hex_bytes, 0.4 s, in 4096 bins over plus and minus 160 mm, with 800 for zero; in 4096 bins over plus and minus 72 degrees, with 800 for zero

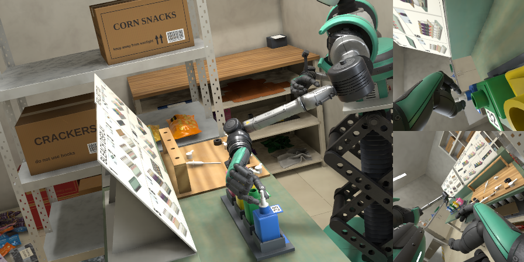R 343 524 1707, 28 1 -96, -96 1 -28, 51, tips 15 14 124, 24 80 126, 6 80 125, -10 40 66, -21 39 60. L 57 567 1007, 56 49 -67, 75 3 66, 8, tips 15 -31 124, 15 -62 125, 6 -45 63, -10 -43 56, -22 -42 51. Base. Camera 707, -6 34 94, 99 17 0

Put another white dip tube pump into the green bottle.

8008008008008008007828008008008008008008008008008008008008008008005DA7ED6E4800800800C787FD8318007FF7CF80080081D86780281A863803819831800800800
